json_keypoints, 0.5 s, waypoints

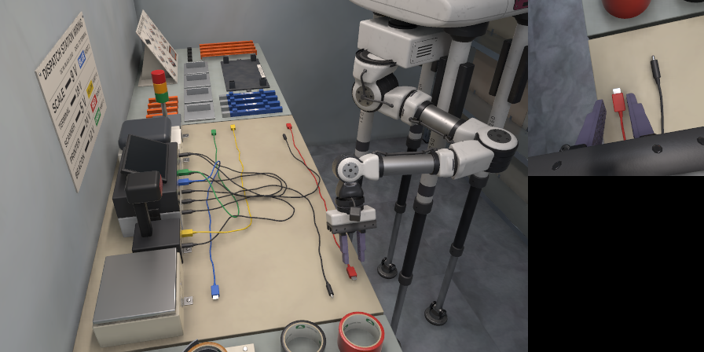R 535 309 877, 14 41 -90, 95 -31 1, 30. Base. Camera 1072 865 1649, -38 -72 -57, -88 48 -2
{"arm": {"points": [518.3, 259.9, 985.5, 511.7, 316.8, 877.2, 558.9, 301.7, 877.7]}, "base": [0.0, 0.0, 0.000]}

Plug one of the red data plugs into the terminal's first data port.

{"arm": {"points": [517.4, 255.8, 942.3, 511.6, 313.2, 834.2, 558.4, 296.6, 834.3]}, "base": [0.2, 0.0, 0.000]}
